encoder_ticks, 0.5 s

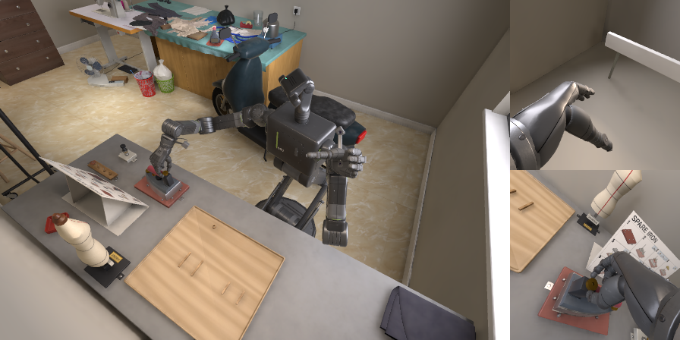R joints 54 53 -22 97 56 -88 13, 549 -380 173, 1 -3 -100, 99 10 1, 15, tips 12 26 124, 19 67 125, 6 44 70, -10 42 62, -21 40 56. L joints 70 31 0 131 -3 -64 91, 412 309 663, 84 -32 44, 0 -81 -59, 96, tips 15 12 123, 21 -106 124, 4 -106 125, -13 -107 122, -28 -104 102. Torso joints 246. Base. Camera 871 462 1088, -51 -44 -74, -67 74 3
2666,2653,1800,3153,2684,1049,2195,15,12,26,124,19,67,125,6,44,70,-10,42,62,-21,40,56,2841,2402,2044,3543,2016,1319,3078,96,15,12,123,21,-106,124,4,-106,125,-13,-107,122,-28,-104,102,246,0,0,2048

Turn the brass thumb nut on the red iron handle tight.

2667,2653,1799,3152,2683,1049,2194,0,12,47,122,23,46,121,6,44,70,-10,42,61,-22,40,56,2841,2402,2044,3543,2015,1320,3078,96,15,12,123,21,-106,124,4,-106,125,-13,-107,122,-28,-104,102,246,0,0,2048
